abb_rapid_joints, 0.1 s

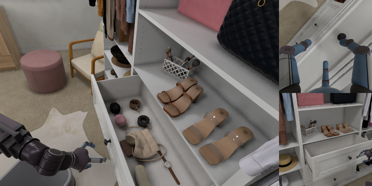R joints 93 14 14 40 -78 -76, 178 -529 152, 62 -25 -74, 69 -28 67, 85, tips 0 -51 147, 44 25 147, -43 25 146. Torso joints 579. Camera -138 -801 917, 73 22 -65, 37 -92 10
MoveAbsJ [93.1,14.3,14.3,40.4,-77.6,-75.6], vmax, fine, tool0;
g_MoveTo 85.1;
Set_thumb [0.0,-50.5,146.8];
Set_index [44.2,25.2,146.7];
Set_middle [-43.4,25.4,146.3];
Set_torso [579.4];

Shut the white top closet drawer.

MoveAbsJ [89.6,9.9,9.9,37.1,-68.7,-64.1], vmax, fine, tool0;
g_MoveTo 85.7;
Set_thumb [0.0,-50.3,146.5];
Set_index [44.7,25.8,146.6];
Set_middle [-43.4,25.5,146.2];
